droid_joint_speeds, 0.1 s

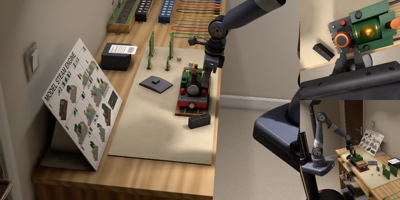R joints -36 20 108 4 42 -16, 359 236 973, 11 14 -98, 75 -66 -1, 21. Torso joints 517. Base. Camera -872 1251 1904, 71 -45 -54, -53 -85 0

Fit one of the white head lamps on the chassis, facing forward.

[0.17, -0.26, -0.31, -0.03, 0.57, 0.01, 0.81, 0.000, 0.000, 0.000, 0.00]
